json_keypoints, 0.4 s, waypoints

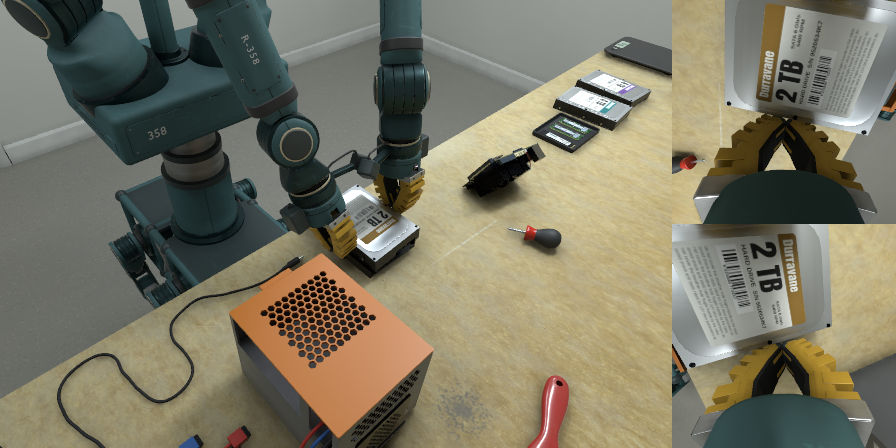R 568 -22 43, 33 21 -92, 94 -7 32, 0. L 566 113 56, 13 -2 -99, -99 -1 -13, 0. Camera 921 -367 557, -52 50 -69, 67 74 3
{"right": {"points": [528.1, -46.9, 153.9, 558.2, -21.2, 40.2, 577.0, -22.5, 46.7]}, "left": {"points": [550.0, 115.1, 174.5, 556.0, 112.9, 54.3, 575.8, 113.1, 56.9]}}

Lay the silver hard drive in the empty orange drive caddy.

{"right": {"points": [518.4, -37.3, 152.1, 548.8, -11.3, 38.6, 567.7, -12.2, 45.2]}, "left": {"points": [540.2, 103.9, 167.0, 546.6, 96.6, 47.0, 566.4, 97.0, 49.7]}}
